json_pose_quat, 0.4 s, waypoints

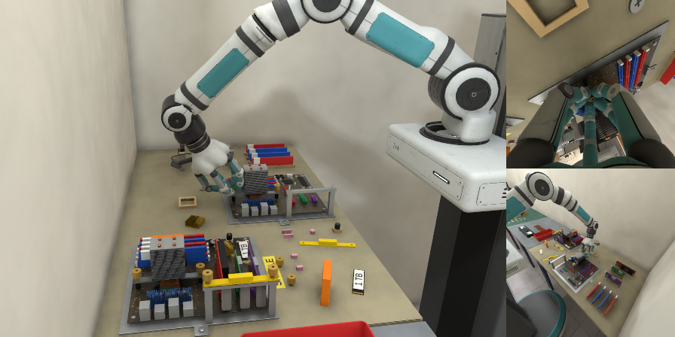R 537 -195 852, -51 -15 -85, -84 -12 53, 13, tips 0 -11 145, 14 -3 147, 6 13 143, -11 14 148, -14 -6 147. Base. Camera 681 845 1332, -18 -91 -38, -98 19 1
{"arm": {"position": [0.537, -0.195, 0.852], "rotation": [0.231, 0.734, -0.620, -0.151], "gripper": 0.013, "thumb": [0.000, -0.011, 0.145], "index": [0.014, -0.003, 0.147], "middle": [0.006, 0.013, 0.143], "ring": [-0.011, 0.014, 0.148], "little": [-0.014, -0.006, 0.147]}, "base": [0.000, 0.000, 0.000]}

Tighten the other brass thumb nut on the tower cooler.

{"arm": {"position": [0.535, -0.195, 0.850], "rotation": [0.231, 0.735, -0.620, -0.152], "gripper": 0.034, "thumb": [0.000, -0.021, 0.146], "index": [0.020, -0.006, 0.146], "middle": [0.019, 0.025, 0.146], "ring": [-0.013, 0.018, 0.146], "little": [-0.020, -0.008, 0.147]}}
